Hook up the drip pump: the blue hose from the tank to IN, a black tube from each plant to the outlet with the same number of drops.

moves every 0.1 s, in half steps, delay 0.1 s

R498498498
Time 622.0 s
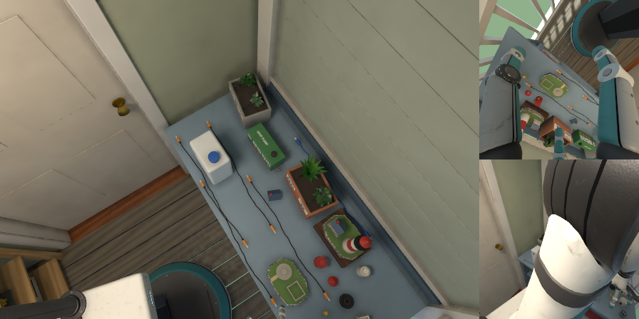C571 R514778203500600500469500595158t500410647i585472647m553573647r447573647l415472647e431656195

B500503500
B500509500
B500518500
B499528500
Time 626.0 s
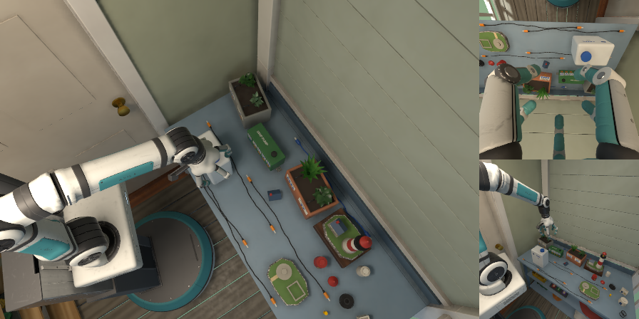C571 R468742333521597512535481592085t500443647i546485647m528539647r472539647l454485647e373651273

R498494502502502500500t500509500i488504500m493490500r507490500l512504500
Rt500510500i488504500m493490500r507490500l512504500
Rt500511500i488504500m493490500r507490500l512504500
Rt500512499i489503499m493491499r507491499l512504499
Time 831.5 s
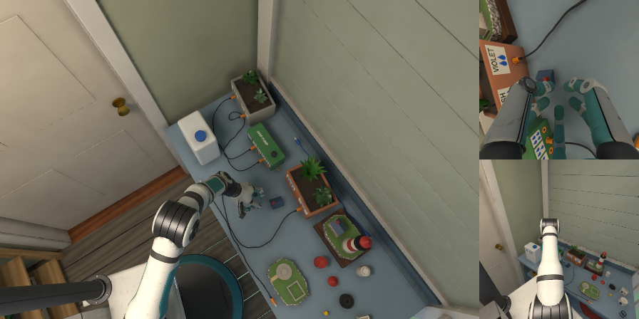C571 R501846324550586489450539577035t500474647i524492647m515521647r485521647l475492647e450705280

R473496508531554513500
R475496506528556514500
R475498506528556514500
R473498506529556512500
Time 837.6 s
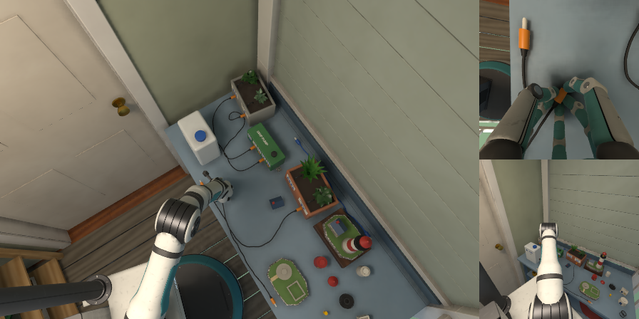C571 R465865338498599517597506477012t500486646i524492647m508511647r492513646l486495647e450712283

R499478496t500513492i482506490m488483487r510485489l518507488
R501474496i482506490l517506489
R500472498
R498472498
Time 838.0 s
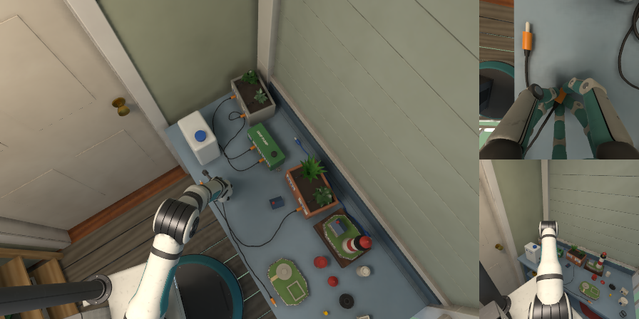C571 R465861338498599517597506477010t500487646i519493645m508510647r493511645l488495645e449708282

R498472498i488504494
R498482498
R499492496
hold
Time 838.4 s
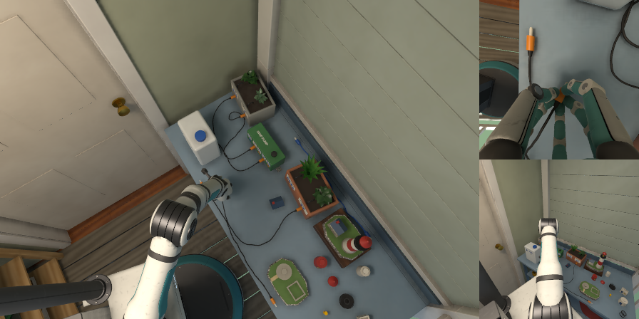C571 R465856338498599517597506477010t500487646i519493645m508510647r493511645l488495645e449705280

R500498498
R500496500i489504494m487484486r507485490
R504486503502504500500
R509478507506508499500
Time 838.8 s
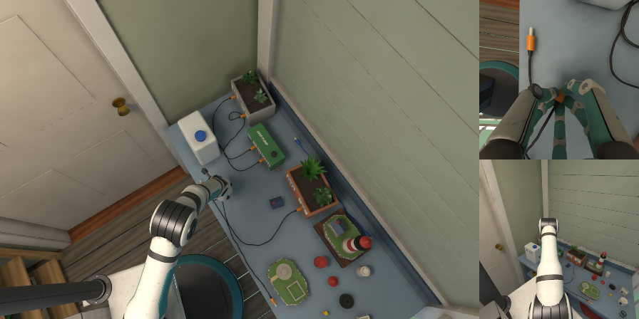C571 R465856338498599517597506477010t500487646i519493645m508510647r493511645l488495645e449705280

R518482517512518498500t500513492m488484487l516508490
R524490528517528496500
R529496539521534495500
R532502547525540494500
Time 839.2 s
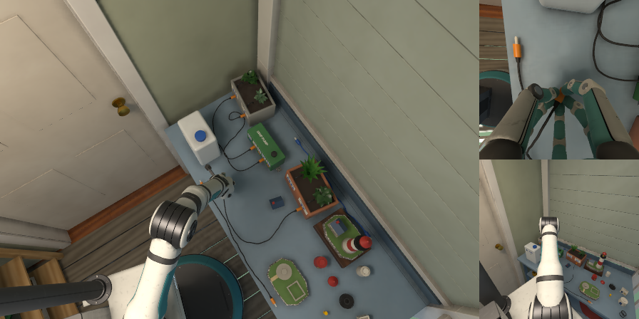C571 R470853343504596527592507462010t500487646i519494644m507510647r493511645l488495646e450704280

R543508563533552493500t500514492i488504494m487483486r508484490l517508489
R554512575542562492500
R552512572542558492500t500516490i486505492m485481483r509482487l519509486
R541508563536548489500t500518488i483506491m484479481r510480485l522510484
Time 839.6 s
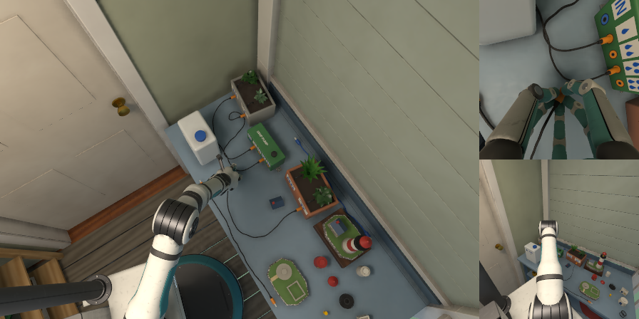C571 R481855359523586545571517431009t500487646i519493645m507510646r493511645l488495646e449714284

R531506549524540485500i482506490m483478480r511479484l523510483
R525506538514534486500
R520508531506530487500
R519510525502528488500
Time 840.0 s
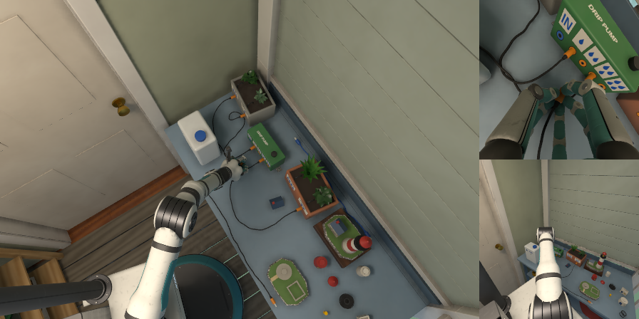C571 R489857370545576548550523417009t500488646i519494645m507510646r493511645l488496645e445724288

R517510521499526492500
R516510516499522496500t499514492i489504495m486483486r507484490l516508489
R516514514502514498500t499513492i490503495m487484486r506485490l515508490
R516516512504506499500
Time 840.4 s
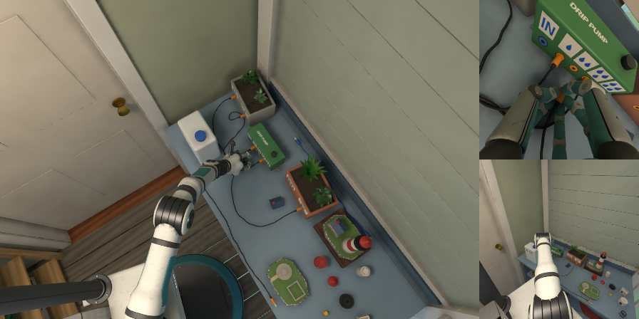C571 R493860374556574538536520409009t500487646i519494645m507510647r493511645l488496645e443734289

R511510506
hold
hold
R498498498
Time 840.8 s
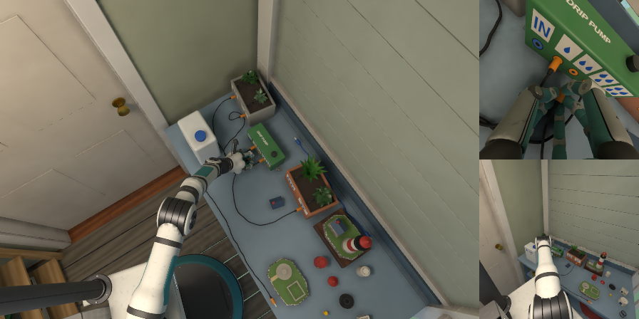C571 R495862376557573538535521409009t500487646i519494645m507510646r493511645l488496645e443737289

hold
R506498501500502502500
R519496509499504504500t499514491i491503495
R524494514497504504500
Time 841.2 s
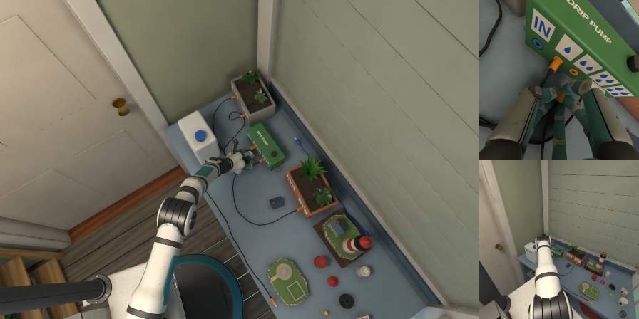C571 R496862377557573538534521408009t500487646i519494645m507510646r493511645l488496645e444738289

R521496511
R512496504500502500500
R504496499
hold
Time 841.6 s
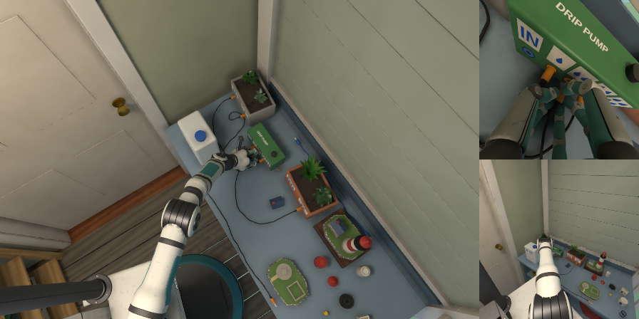C571 R500862379556575536531521407009t500487646i519494645m507510646r493511645l488496645e446741289

Rt499514491i492503496m486483486r506484490l516508489
hold
hold
R500496500500498500500
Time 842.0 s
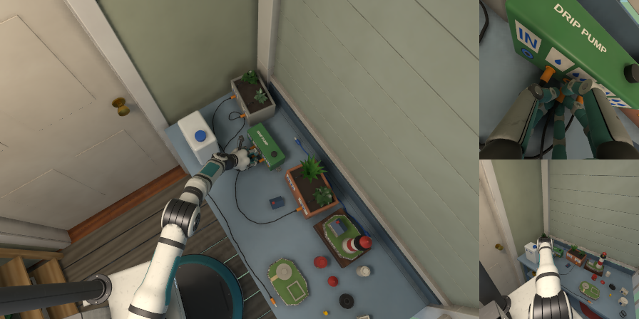C571 R500862379556574536531521407009t500488646i519494645m507511647r493511645l488496645e446741289

R502496500
R502496498
R502496498
hold
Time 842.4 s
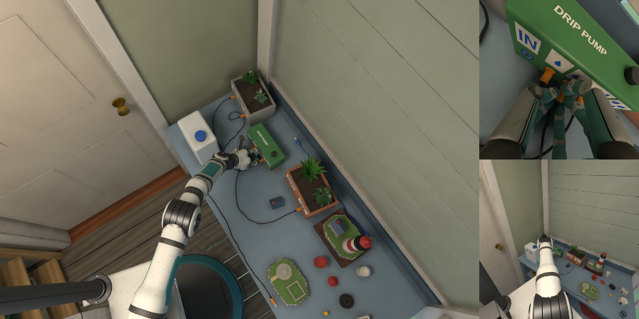C571 R501862380556575536532521408009t500488646i519494645m507511647r493511645l488496645e446741289

R500500498
R501500496t499514491i492502497l516509489
R501500496
Rt499514491i493502497m486483485
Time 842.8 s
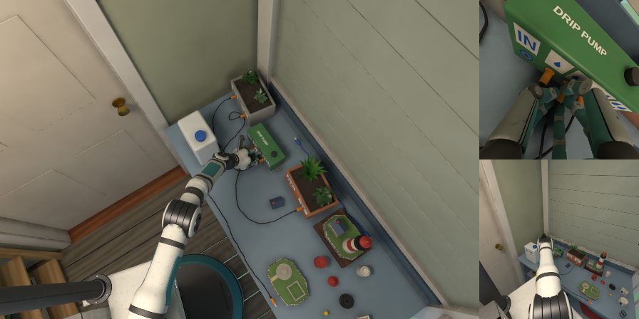C571 R501862380556574536532521408009t500488646i519494645m507511647r493511645l488496645e446742289

R500498498t499515490i491503496m485482484r506483489l517509488
R502496498t499517489i489504495m484480482r508481487l520510486
Rt499519488i486504494m483478480r509479485l522511484
Rt499519487i485504493m482477479r510478484l523511483
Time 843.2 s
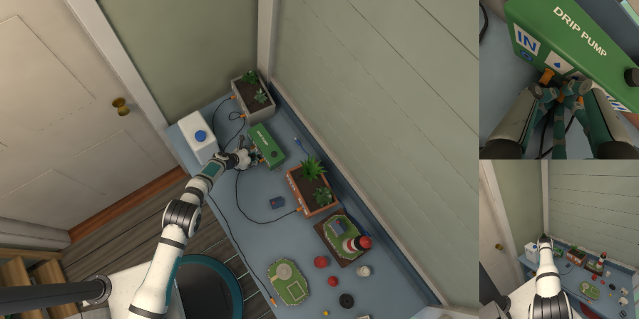C571 R501862380556574536532521408009t500488646i519494645m507511646r493511645l488496645e446742289

Rt499519487
Rt499519487m482477478
hold
R502498498504500501500t499519487i486504493
R504498499514500504500t499519487
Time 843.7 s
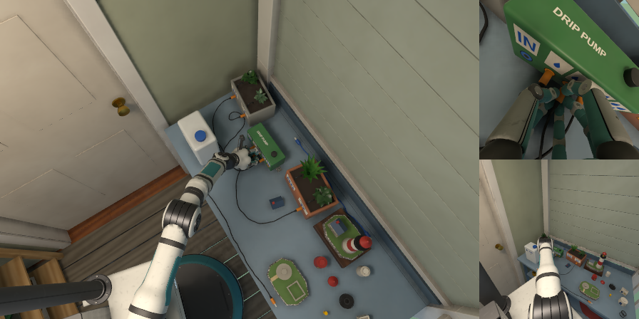C571 R501862380556574536532521408009t500488646i519494645m507510646r493511645l488496645e446742289

R507498497521500507500t499519487
R507498497525502506500t499519487
R505498497526502504500t499519487
R502498498517502492500t500517489i479507486m485478481r514480483l524508483
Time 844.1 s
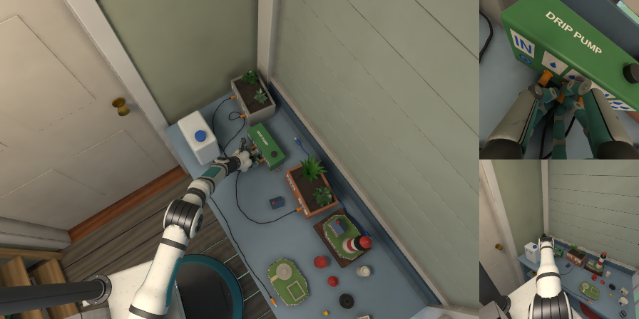C571 R502862380554570547531536412009t500488646i519494645m507510646r492511645l488496645e448739288

R502498500501502478500
R502498502485502465500
R502496502474502458500
R500496500489502466500
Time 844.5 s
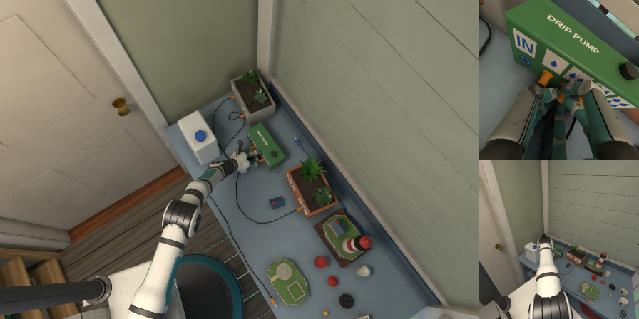C571 R502863380566561544536526410009t500488646i518494645m507511646r493511645l488496645e443747289

R502494498515502482500
R502492498521500493500
hold
hold
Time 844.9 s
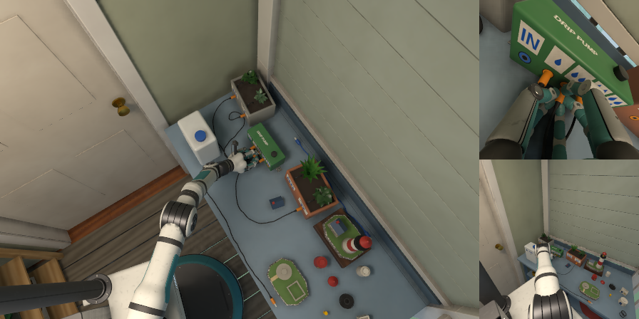C571 R502863380572551546538526411008t500488645i518494645m507510646r494510644l489496645e442750289

R506492501497500506500
R510492503492500511500t500518488i478507485m484476480r514479483l524508482
R511494506495500509500t500519488i478507484m484476479r514479482
R511496506499500506500l524509481
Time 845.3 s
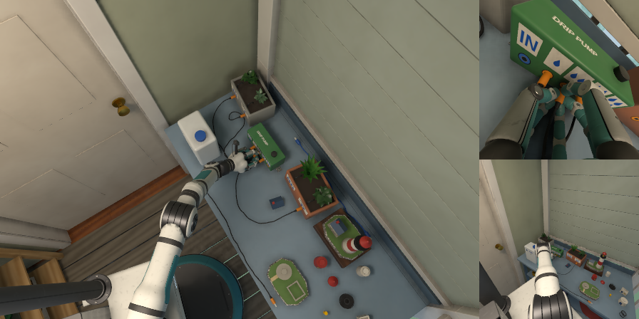C571 R503862381569556545537525411008t500488645i518494645m507510646r494510644l489496645e443749289

R510496503
R512496504502500502500
R513500506
R515502506502500500500
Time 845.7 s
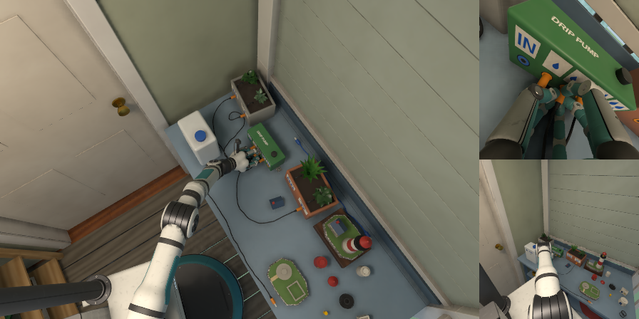C571 R503862381568558545536526411008t500488645i518495644m506511646r493510644l489496645e444749289

R517502507500500498500
R517502509
R519502509502500502500
R521502509505500505500
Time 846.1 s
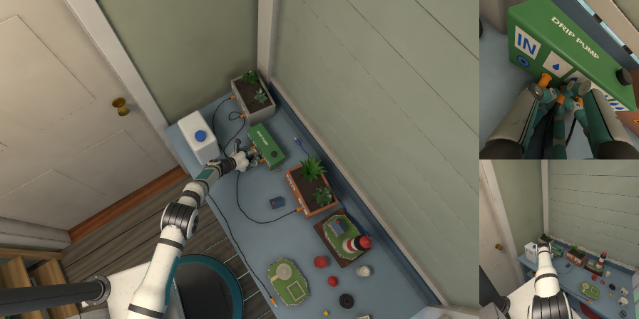C571 R503863381569557544537526410008t500489645i517496644m506511646r493510644l489496645e444750289

hold
hold
R518502505
R516500504504500501500
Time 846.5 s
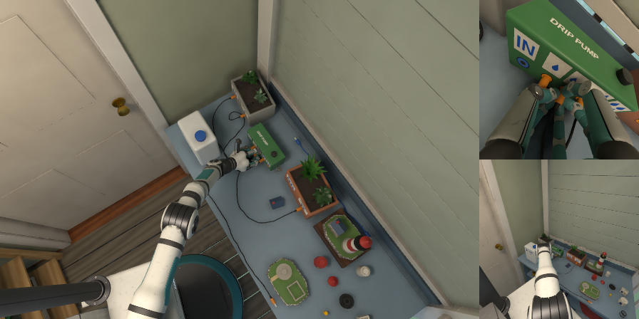C571 R503863382568558545536527411008t500489645i517496644m505511646r493510644l489496645e444750289

hold
hold
R508500501t500518488i479506486m485476480l524508482
R500498498500500500500t500512492i484504490m490483486r511486488l517506488
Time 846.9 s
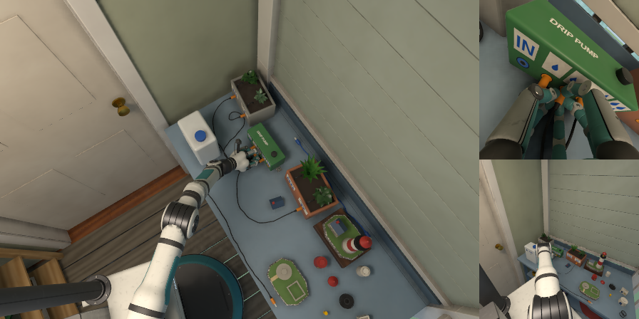C571 R503863381568557546536528411008t500488645i518495644m506511646r493510644l489496645e444749289

R495494493501500496500t500500498i494501498m499496496r502498497l502501497
R490490488501502492500t500491502i502498502m506505501r495506502l492498502
R492490489t500490502i503498502m507507501r494508502l490498502
Rt500491502i503499502m507507502r493508503l489498503
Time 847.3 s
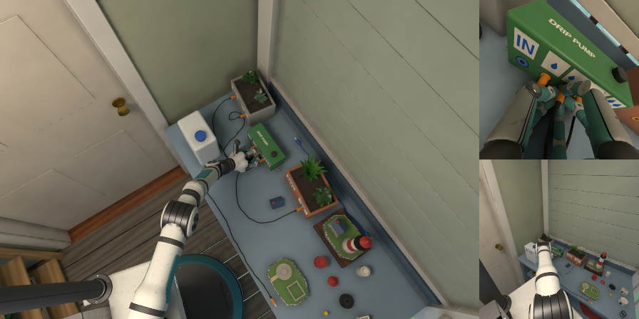C571 R502862380571555545536527411019t500481646i519494646m510514646r490514645l484495646e442748289

R497496495t500496500m503504501r495507502l494499501
Rt500499500r496505502l498499501
Rt500501500l501500500
hold
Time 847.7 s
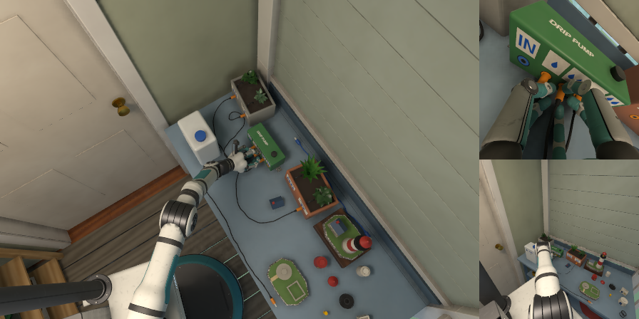C571 R502861380571555545536527411030t500477647i521493647m513518647r486520647l479493647e442748289

Rt500503500i496501500m498497500r502497500l504501500
R497498495t500505500i494502500m497496500r504494499l506501500
Rt500505500m497496500r505494499l506501500
Rt500505500i494502499m497496500r504494499l506502499
Rt500505499i493502499m497496499r504495499l506502499
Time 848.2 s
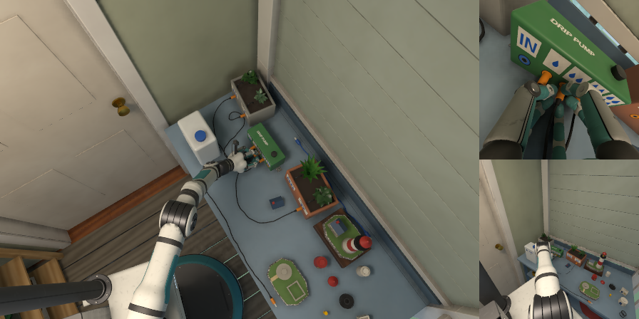C571 R502862380571555545536527411020t500483647i516494647m511514647r489515647l484495647e442748289

Rt500505500i498501499m497496500r503495500l505502500
R499498496498500500500t500505500m497496500r503496500l501500500
Rt500505500m497496500r501500500l500500499
Rt500505497i490503496m495494496r505494496l509503495
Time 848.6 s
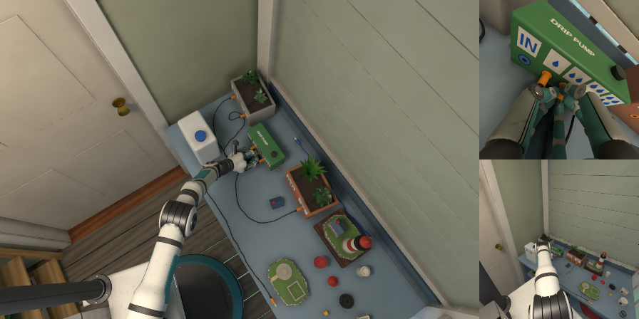C571 R501862380571555544536526410011t500487647i515495647m508511648r491512648l487495648e442748289

Rt500512492i479507489m489485488r511484488l520507488
R500498498t500518487i473509481m484479480r516478481l527509481
Rt500515490i476508484m487482484r514481484l524508484
R500500498500500500500t500516489i473509481m485480482r515479483l525508482
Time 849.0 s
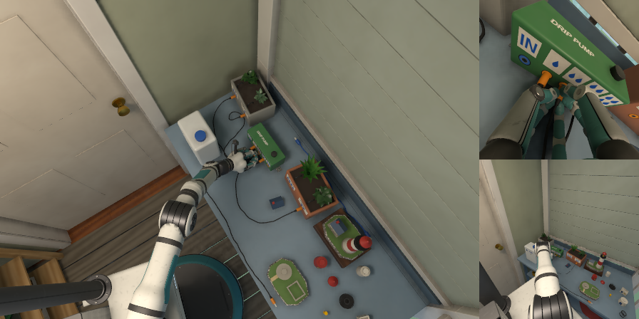C571 R501861380571555544536526410008t500489646i513496647m507510646r493511646l489496646e442748289

Rt500518488i471509478m484478480r516478481l528509480
Rt500519487i469510476m483477479r517477479l529509478
Ri470509477l528510478
hold
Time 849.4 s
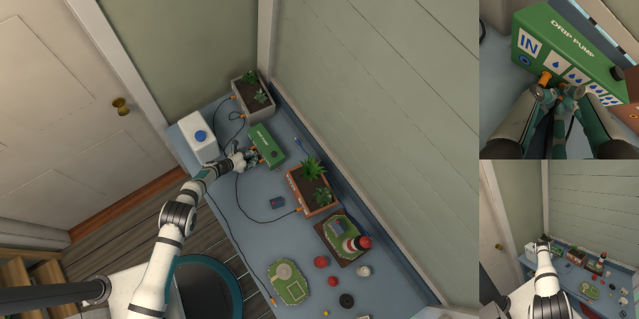C571 R501861380571554545536526411007t500489646i513496647m507510646r493510646l489496646e442748289

R503502496502498498500
R504502499505496491500
R508504501508496489500
R513504506
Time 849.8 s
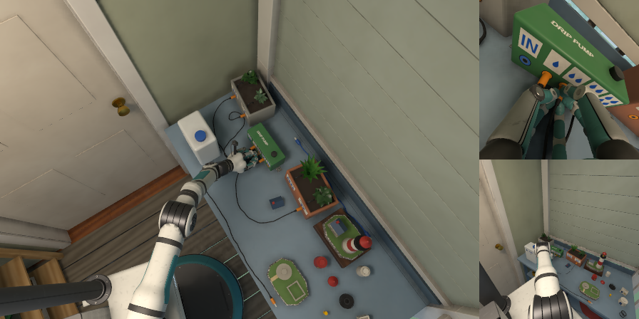C571 R501861380573550547539527412007t500489646i513496647m507510646r493510646l489496646e441750289

R517504509502500500500
R517502509504500503500
R519502509502500502500
R519502509498500500500
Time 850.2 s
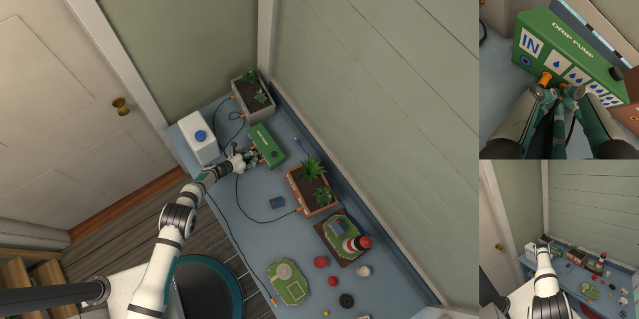C571 R502862380573548549540529413007t500489646i513497647m507510646r493510646l489496646e442751289

R519502509
R521502511502500502500
R523502511
R525502512500500502500
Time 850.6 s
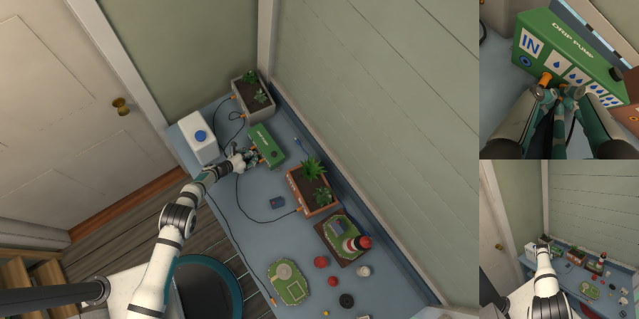C571 R502862380573548548540528412008t500489646i513497646m507510646r492510646l489496646e442752289

R525502512498500500500
hold
hold
R521502509
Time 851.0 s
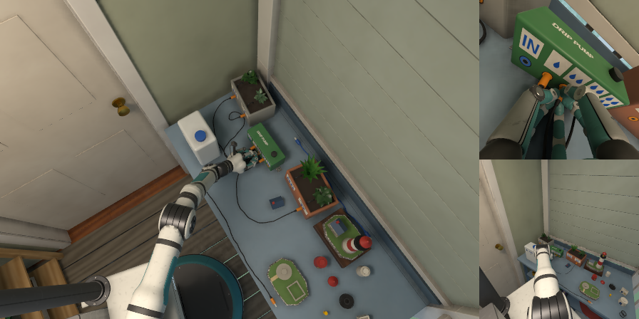C571 R502862381573548548540527412008t500490646i512497646m506510646r492510646l489496646e441752289

hold
hold
R514494504492494513500
R508488499487488522500
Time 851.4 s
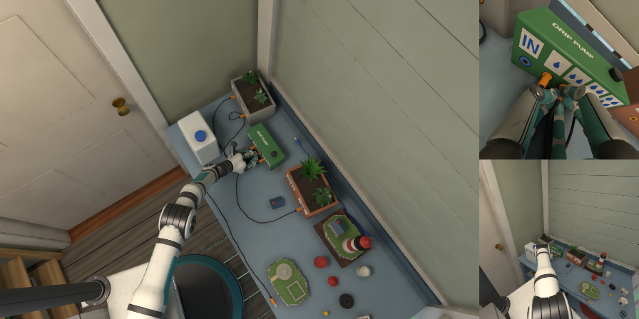C571 R502861380571551548540526412007t500489646i513497646m506510646r492510646l489496646e442749289

R510492499489490519500
R514500504499496510500
R515502506513500510500
R515504506520500513500
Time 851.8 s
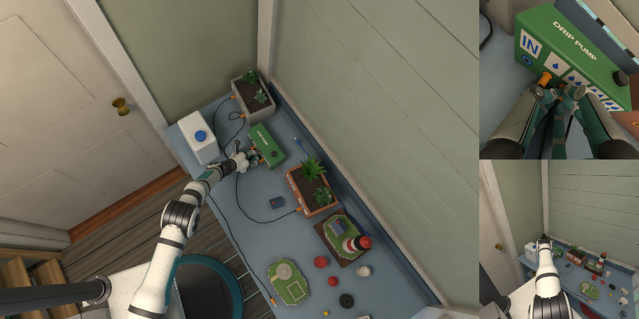C571 R502861380564558550541530414007t500489646i513497646m506510646r492510646l489496646e445743289

R515504508502498502500
R515502510478498487500
R513502510
R511502506509500507500
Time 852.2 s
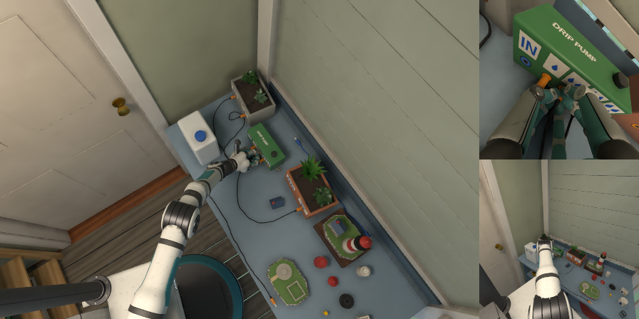C571 R503861381566558548542524413007t500490646i513498646m506510646r492510646l489496646e445745289

R516504504526500518500
R515502506507500507500
R515502508485500492500
R513502510485500492500
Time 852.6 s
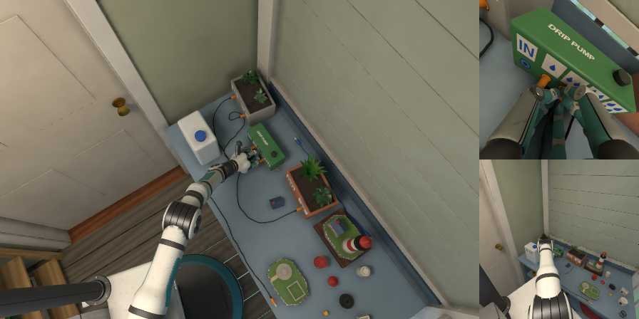C571 R503861381563558551541531414007t500490646i512497646m506510646r491510646l488496647e446744289

hold
R511502506498498502500
R510502503
hold
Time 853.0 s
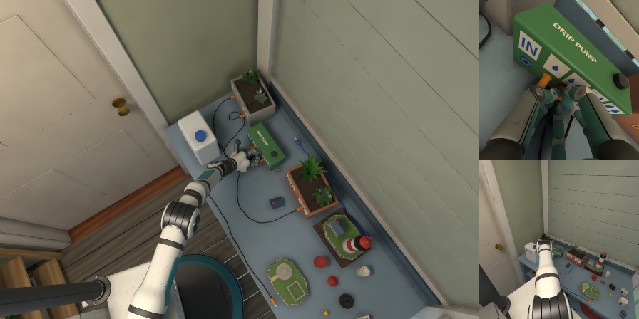C571 R503861381565559548542525413007t500490645i512498646m505511646r491510646l488496647e445745289

hold
R502500498t500516489i474506482m487479482r517479482l526509481
R495498495t500514491i477505485m489481485r515482485l523508484
R495498495500498500500t500512492i478505486m490483487r514483487l521508486
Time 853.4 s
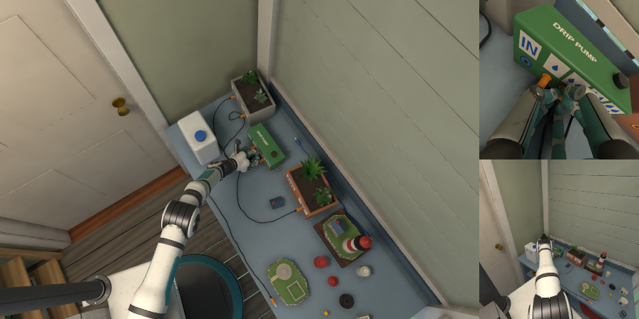C571 R503861381565559548542526413008t500490646i513498646m506510646r491510646l489495646e445744289

R498498498t500512493i479505487m490484488r513484488l520508487
Rt500507495i486503491m494489492r509489492l514506491
Rt500497499i498499497m501499497r502500497l501502497
R498498498t500490501i507496500m506506500r497507500l492499500
